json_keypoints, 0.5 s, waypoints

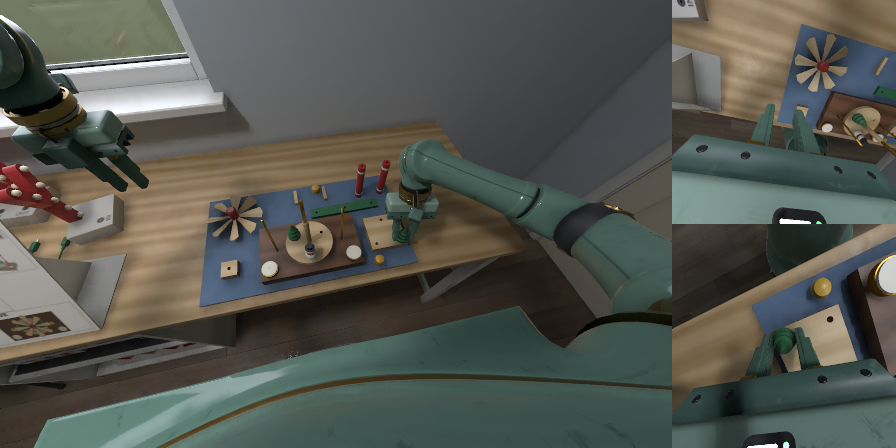R 389 -245 50, -30 6 -95, 19 98 0, 30. L 500 297 259, 0 0 -100, 0 -100 0, 26. Base. Camera 148 -14 570, 51 -11 -85, -21 -98 0
{"right": {"points": [424.4, -251.7, 164.1, 383.7, -269.5, 49.8, 393.4, -220.1, 49.7]}, "left": {"points": [499.8, 297.3, 379.4, 499.7, 273.9, 259.4, 499.6, 320.2, 259.3]}, "base": [0.0, 0.0, 0.000]}

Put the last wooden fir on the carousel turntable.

{"right": {"points": [425.4, -249.8, 177.4, 387.8, -252.7, 63.0, 391.6, -233.1, 63.0]}, "left": {"points": [499.9, 297.7, 379.1, 499.9, 274.2, 259.2, 499.7, 320.6, 259.1]}}
